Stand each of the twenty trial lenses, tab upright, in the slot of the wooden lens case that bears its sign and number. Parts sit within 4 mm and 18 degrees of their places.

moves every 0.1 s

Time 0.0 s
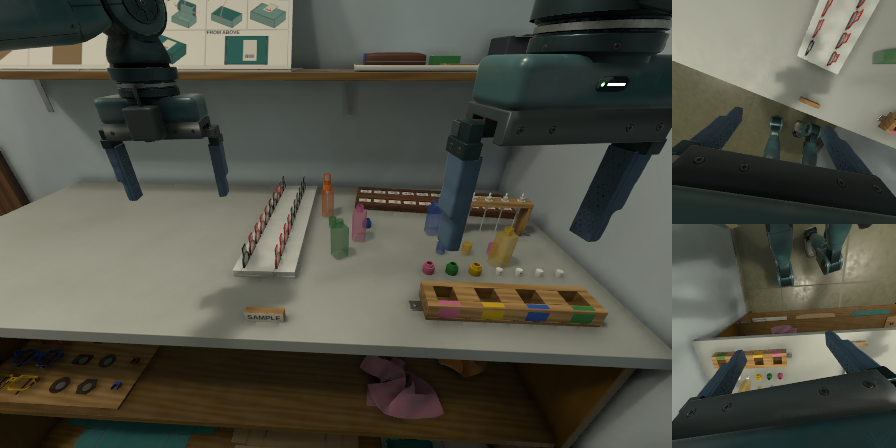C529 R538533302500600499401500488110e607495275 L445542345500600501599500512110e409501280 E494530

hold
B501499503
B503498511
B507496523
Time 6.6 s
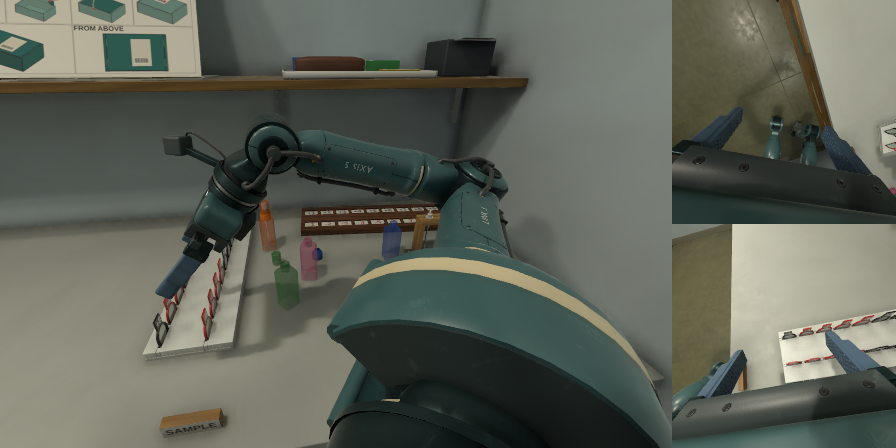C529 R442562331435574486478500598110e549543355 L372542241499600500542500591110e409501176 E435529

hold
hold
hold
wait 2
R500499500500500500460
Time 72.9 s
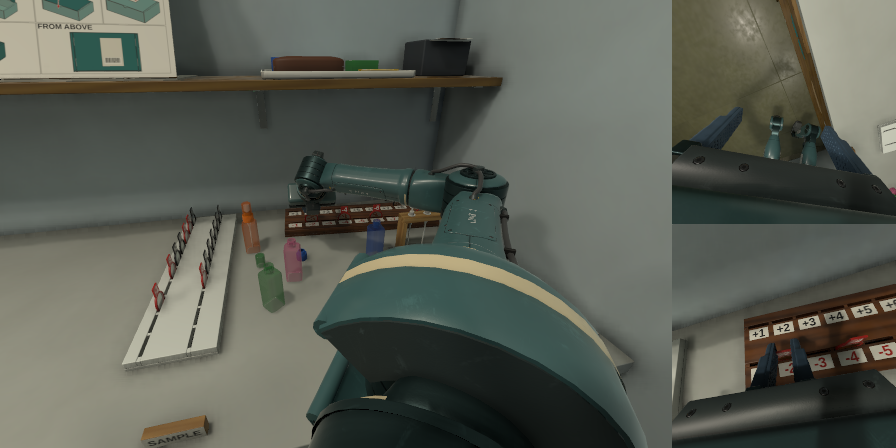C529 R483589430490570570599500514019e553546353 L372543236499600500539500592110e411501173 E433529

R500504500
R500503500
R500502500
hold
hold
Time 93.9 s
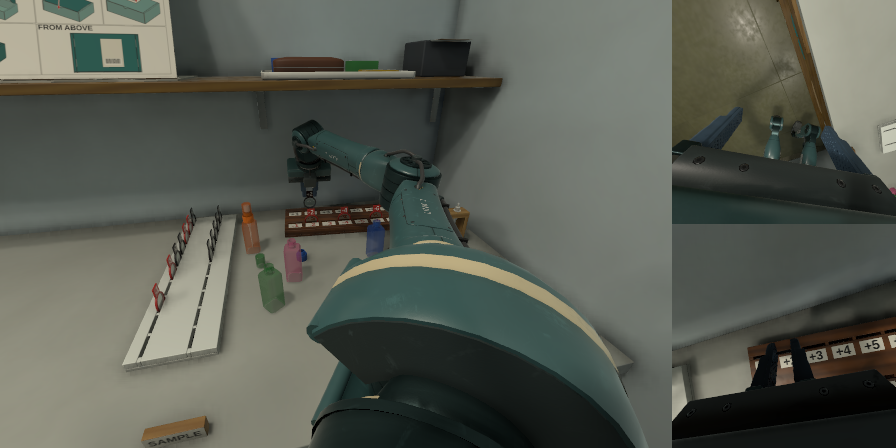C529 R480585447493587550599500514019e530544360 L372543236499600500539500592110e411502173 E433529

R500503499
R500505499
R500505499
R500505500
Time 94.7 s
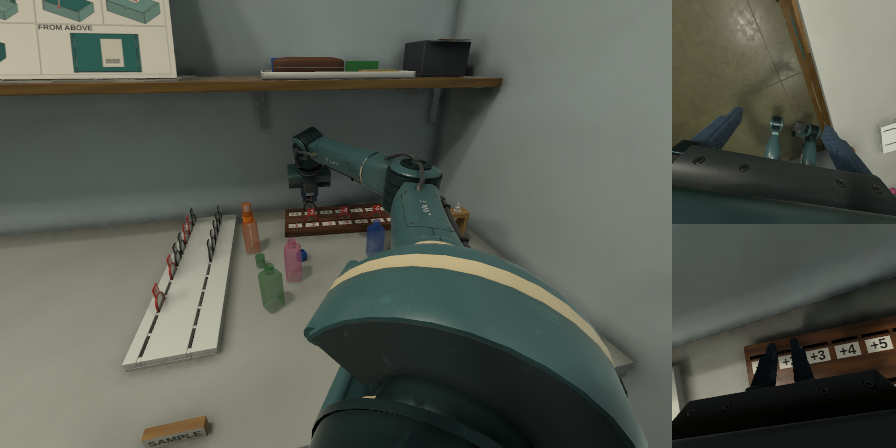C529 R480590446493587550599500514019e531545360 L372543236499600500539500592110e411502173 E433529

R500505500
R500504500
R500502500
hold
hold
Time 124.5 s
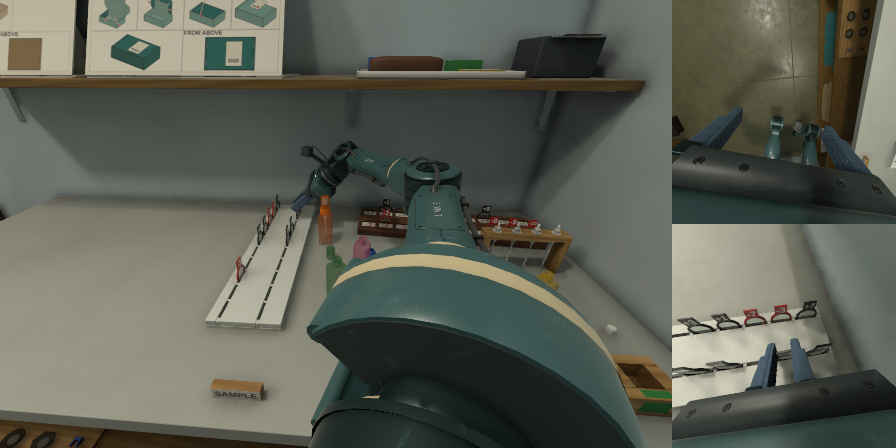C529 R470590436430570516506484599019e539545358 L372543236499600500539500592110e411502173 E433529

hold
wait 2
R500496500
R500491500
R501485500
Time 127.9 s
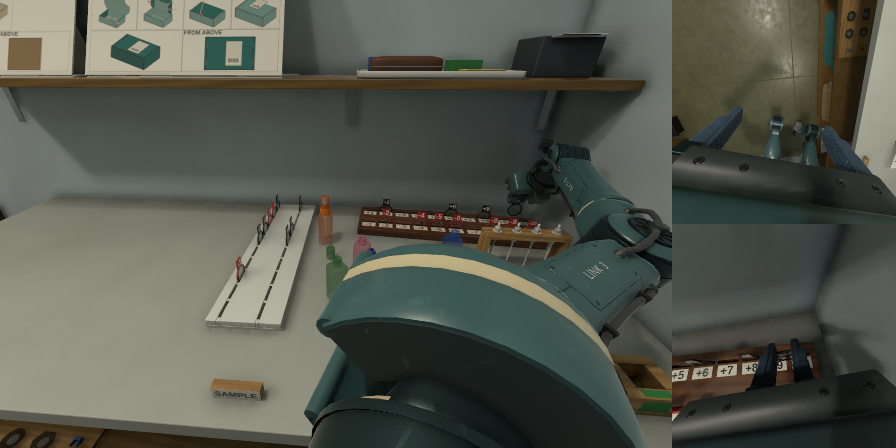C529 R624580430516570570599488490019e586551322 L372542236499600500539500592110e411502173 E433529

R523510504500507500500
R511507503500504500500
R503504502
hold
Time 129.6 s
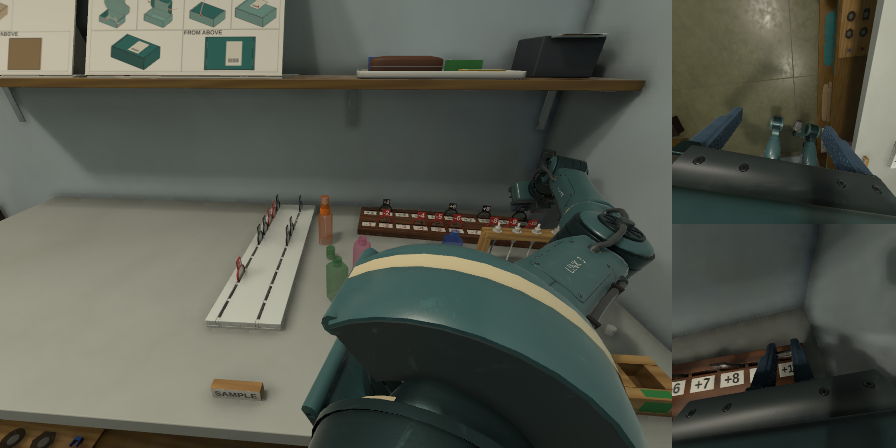C529 R628587432519570569598488485019e583552327 L372542236499600500539500592110e411501173 E433529

R500505500
R500503500
hold
hold
R500501500500500500509
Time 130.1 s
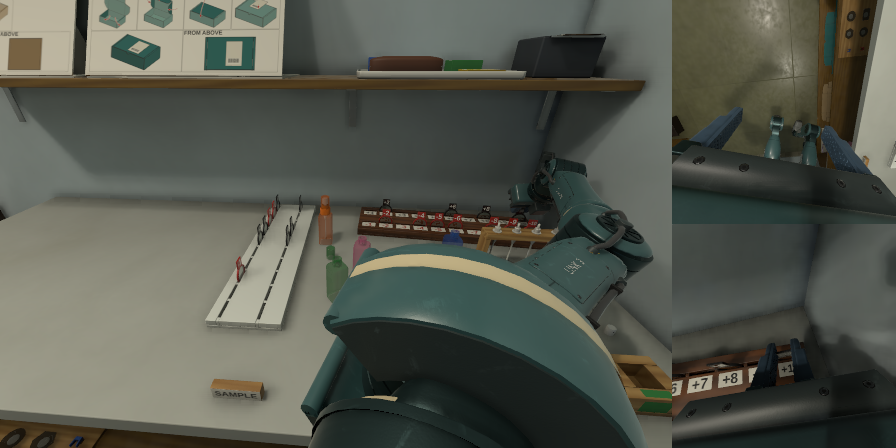C529 R628588432520569569598488484019e583553327 L372542236499600500539500592110e411501173 E433529

hold
hold
hold
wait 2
R500488500500500500504
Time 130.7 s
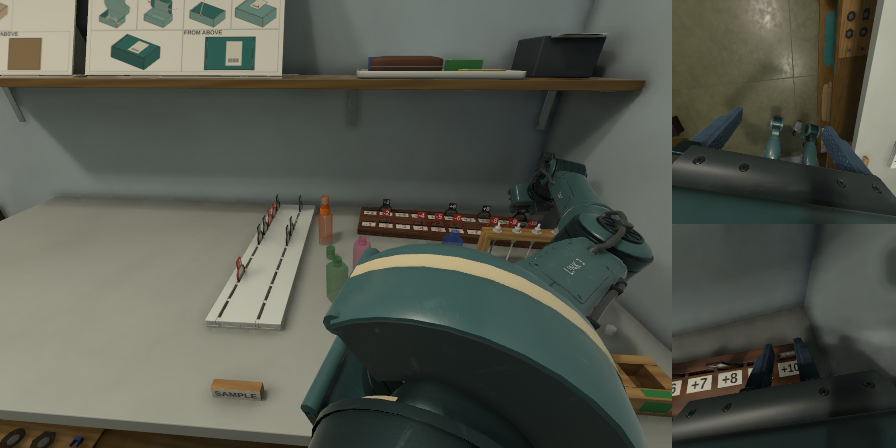C529 R628588432520569569598488484028e583553327 L372542236499600500539500592110e411501173 E433529

R498478500
R487475502499497500500
R475478504499495500500
R463482507499492499500
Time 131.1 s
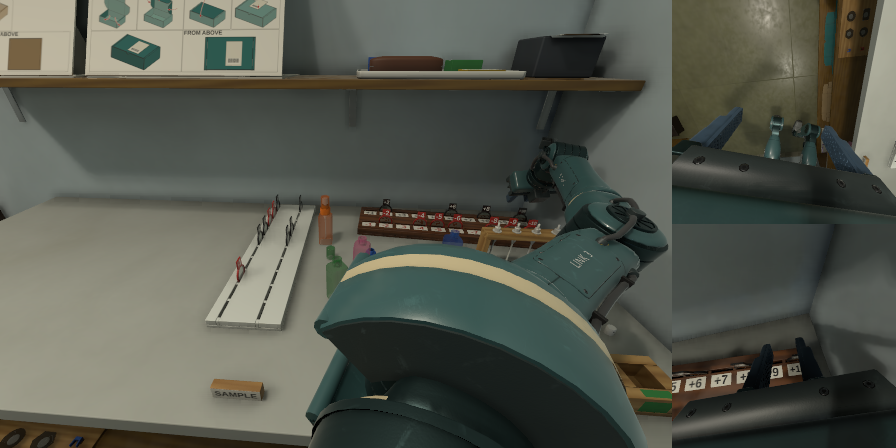C529 R623579433517570569599488488032e584548326 L372542236499600500539500592110e411501173 E433529

R455485508499490499500e503498495
R448489509499488499500
R444492509499486500500
R442496508498485499500
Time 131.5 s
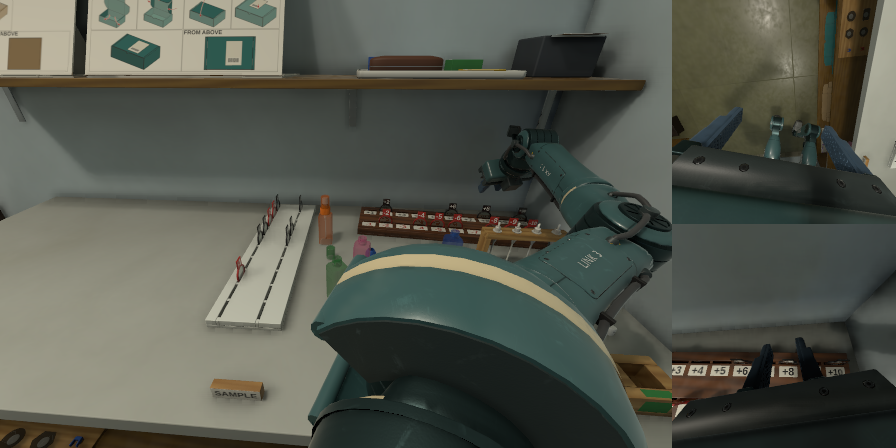C529 R602574436506571570599486505032e585547324 L372542236499600500539500592110e411501173 E433529

R442498508498485499500
R441500507498484499500e494504508
R441501506499483500500
R441501506499483500500
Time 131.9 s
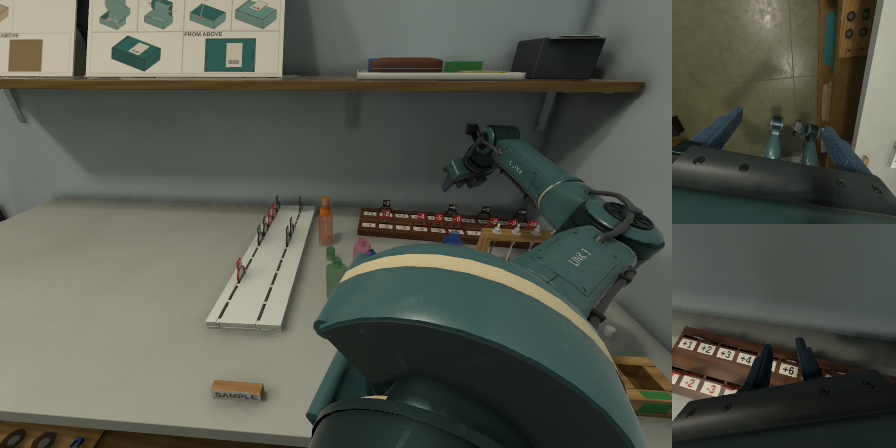C529 R577575439491573568595485528032e583549327 L372543236499600500539500592110e411502173 E433529

R442502505498483499500
R441502504498482499500
R441503503498482499500e486503518
R441502502498483499500
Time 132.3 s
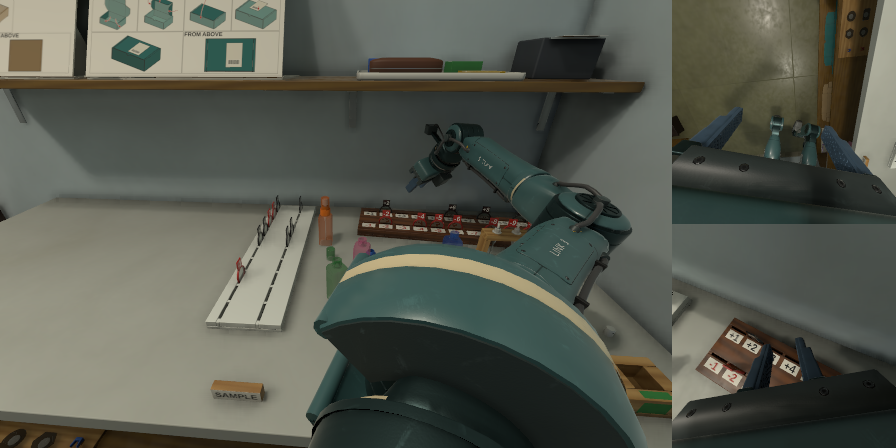C529 R555576440478575563586485549032e578549334 L372543236499600500539500592110e411502173 E433529

R441501502498483499500
R442501501498482499500
R442502500498482500500
R442502499498483500500
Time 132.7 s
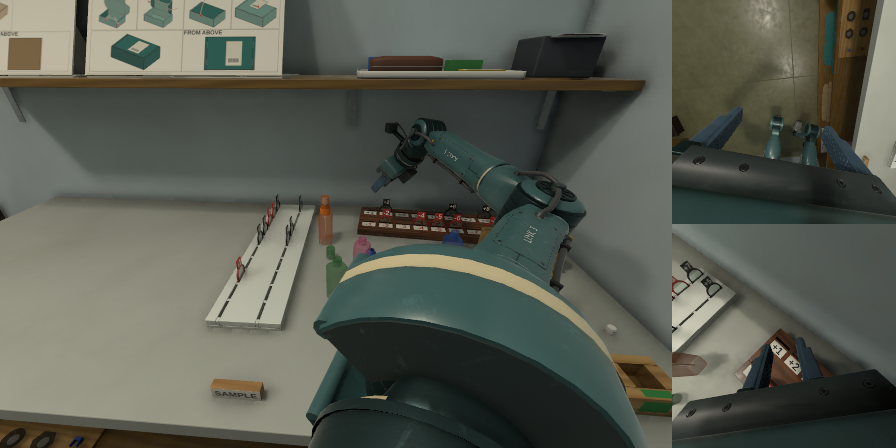C529 R527576441462577551568486572032e570547342 L372542236499600500539500592110e411501173 E433529

R442501498498483499500
R442501497499483499500
R442500495499483499500
R443500494498484499500
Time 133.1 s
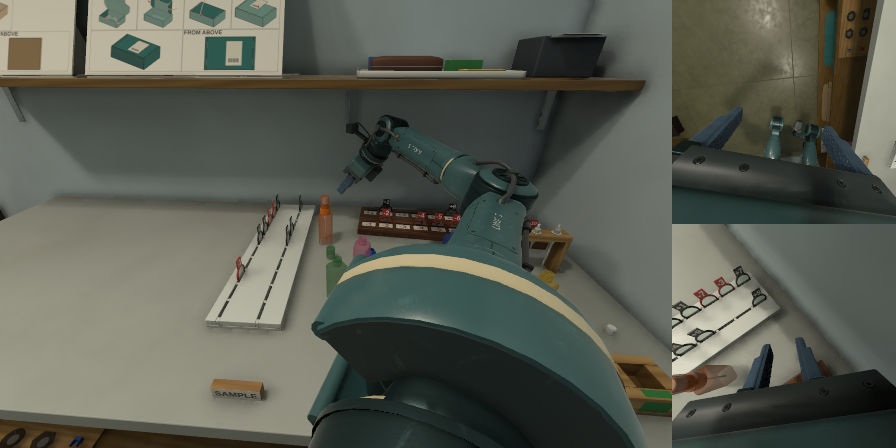C529 R505577440453579540551487585032e559545350 L372542236499600500539500592110e411501173 E433529

R443500493498485499500
R444501491499485499500
R445502488499485499500
R446504486499487500500
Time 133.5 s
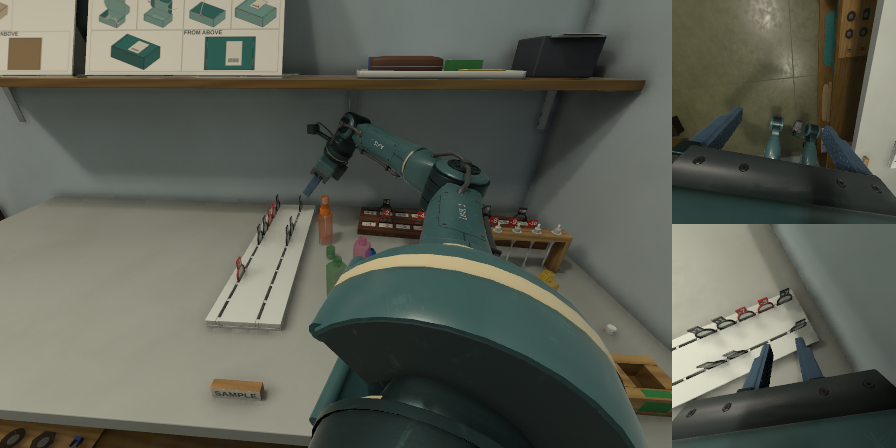C529 R478578435446581525528489596032e545544356 L372542236499600500539500592110e411501173 E433529

R448507485499488500500
R453509485499489499500
R459509486499491499500e474496506 Le500500499
R469508489499493500500
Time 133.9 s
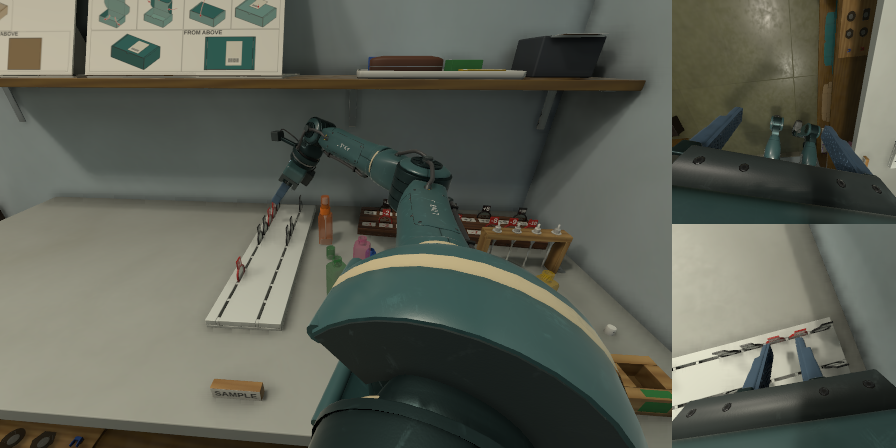C529 R458582428444582514512491599032e533544360 L372542236499600500539500592110e411501173 E433529

R479506493500494500500
R490507496
R496504499
hold
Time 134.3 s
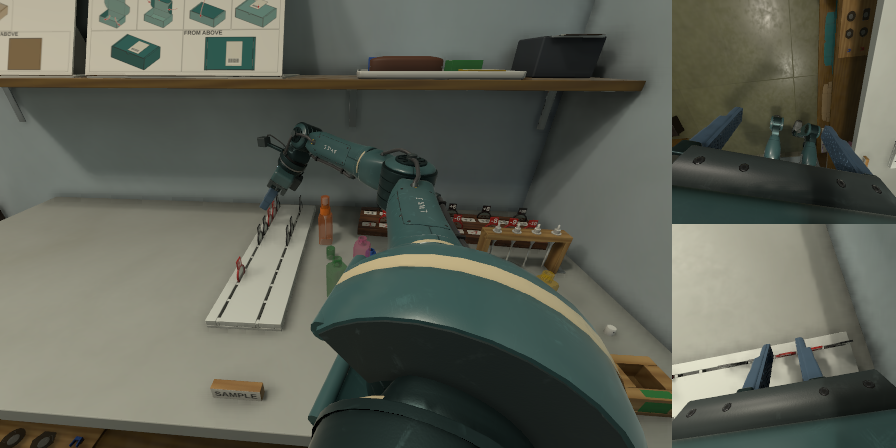C529 R452584426444582511506491599032e529543360 L372543236499600500539500592110e411502173 E433529

R501501500
hold
hold
R500508500
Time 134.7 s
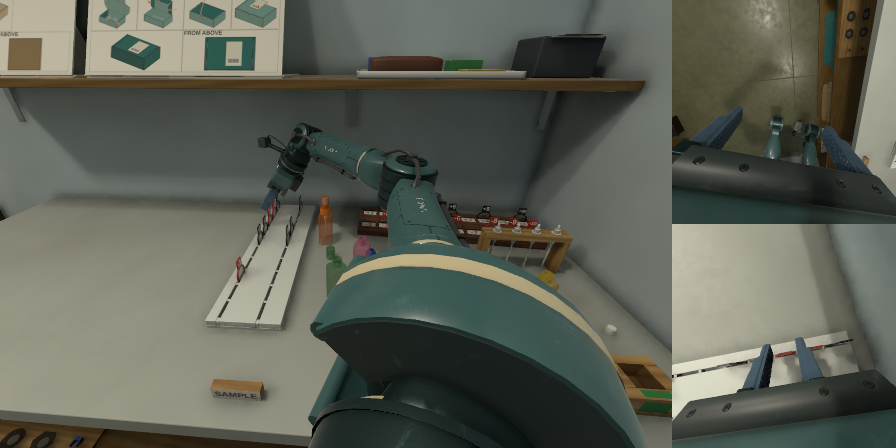C529 R452584426444582511507491599032e529543360 L372543236499600500539500592110e411502173 E433529

R500516500499500500496
R500517500
R500511499500500500495
R500505498
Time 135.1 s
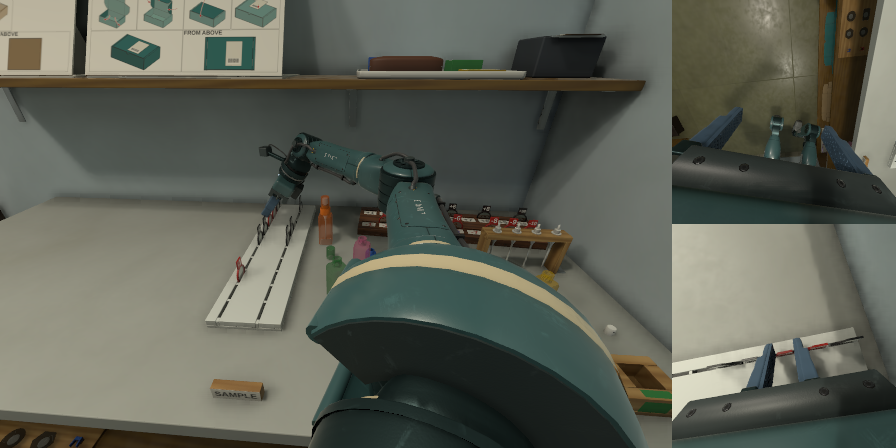C529 R452590426444582511506491599026e529545360 L372543236499600500539500592110e411502173 E433529

R500502498
hold
R500500499
hold
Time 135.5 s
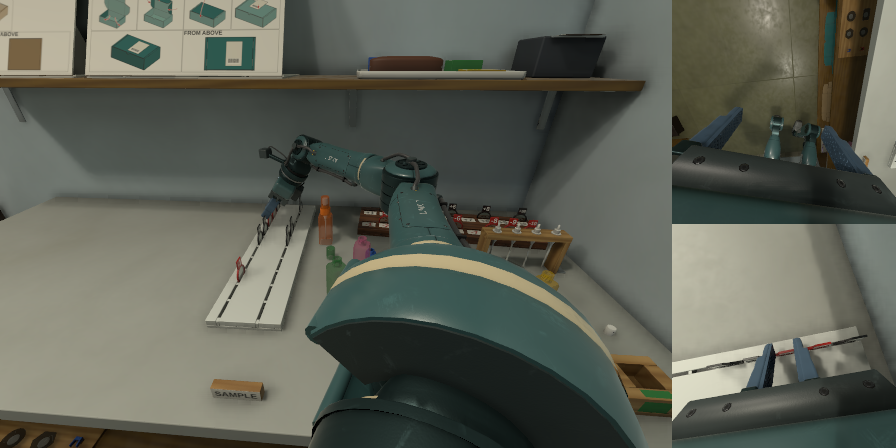C529 R453591426444582511506491599026e530545360 L372543236499600500539500592110e411502173 E433529

R500500500500500500490
hold
R500500500
hold
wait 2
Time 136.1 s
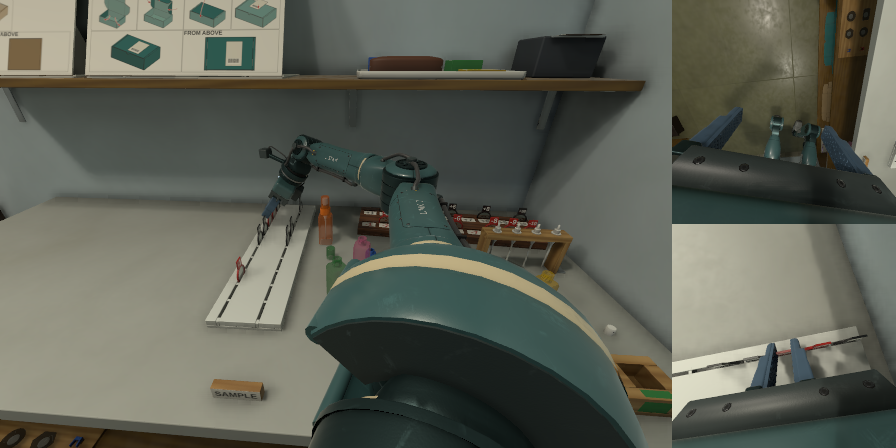C529 R453591426444582511506491599019e530545360 L372543236499600500539500592110e411502173 E433529

R500496500
R500491500
R500485500
R502480501
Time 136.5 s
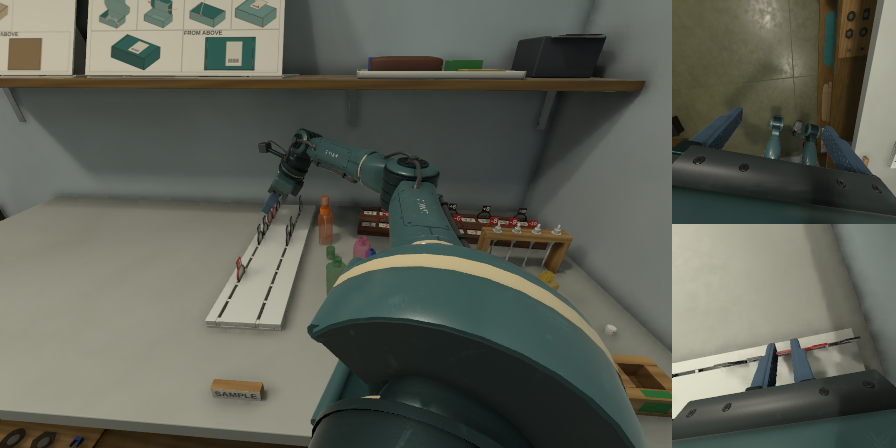C529 R453586426444582511506491599019e530544360 L372543236499600500539500592110e411502173 E433529

R512480503500503501500
R525483507500507501500
R537486511499511501500
R544489513499513500500
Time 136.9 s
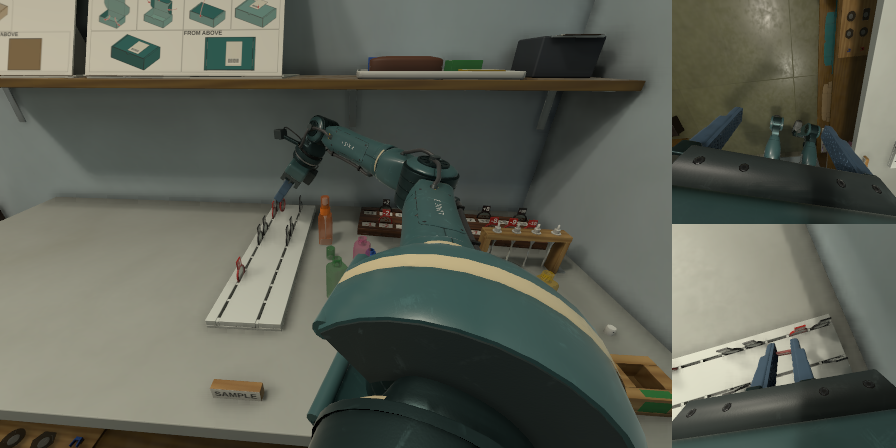C529 R462580428444581516516492598019e536543359 L372543236499600500539500592110e411502173 E433529

R550494513499515500500
R554497513499517501500
R557499512499518501500
R557501510499519501500
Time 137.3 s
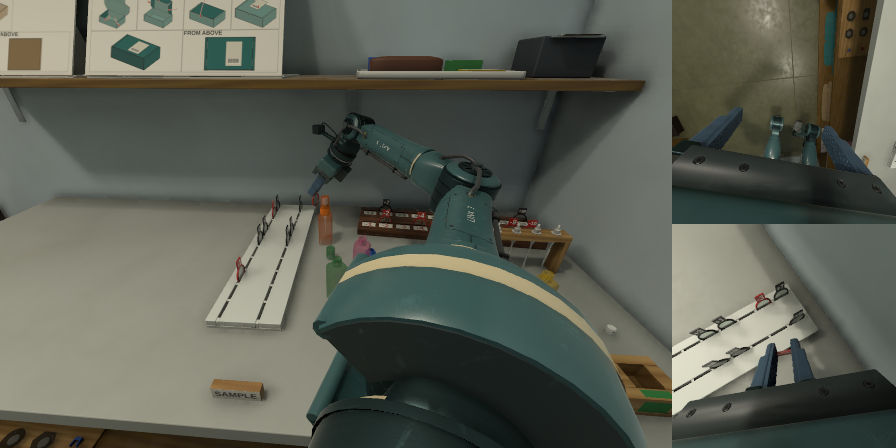C529 R487578435449581530542493591019e550545354 L372543236499600500539500592110e411502173 E433529

R557502507499519501500e532506482
R557502505499520501500e530508481
R558502503499520500500
R558502502499519501500
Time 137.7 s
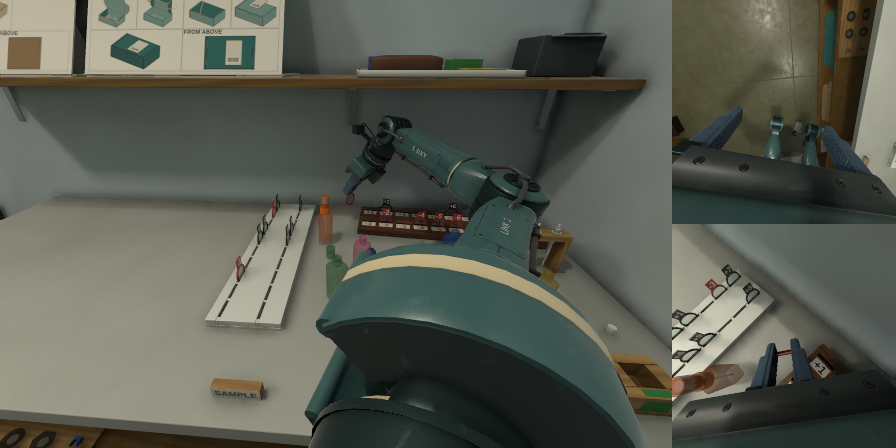C529 R512578437459581542566495575019e563547347 L372542236499600500539500592110e411501173 E433529

R559502500499519501500
R558501499499520501500e524503478
R558501498499520500500e521504479
R558502497499519500500e519502480
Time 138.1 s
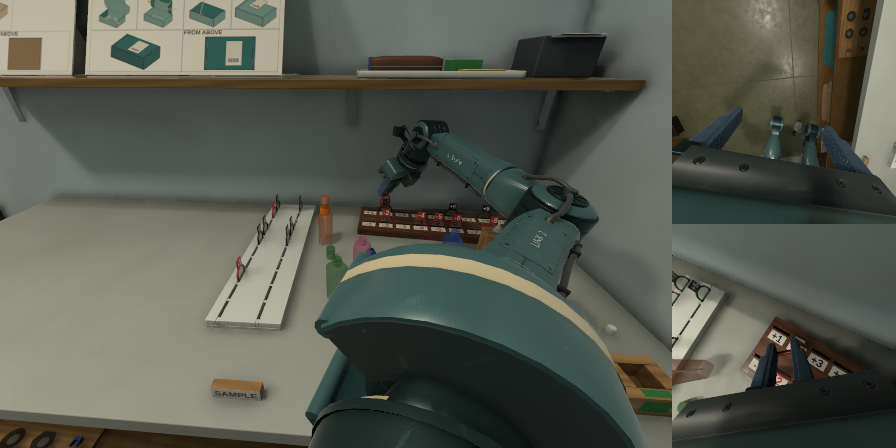C529 R537578437472581552585496553019e574548338 L372542236499600500539500592110e411502173 E433529

R558501495499519501500e518500480
R558500494499519501500e516500481
R558500493499519501500e514499483
R558501492499519500500e513499482
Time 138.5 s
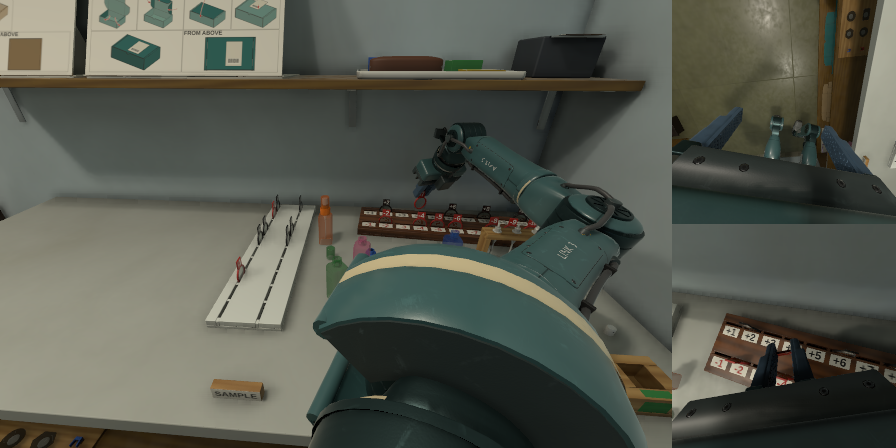C529 R561578434485581557596498528019e581548331 L372543236499600500539500592110e411502173 E433529

R557501489499518500500
R555500487499517501500
R551500484500516501500
R545502483500516500500e511499480
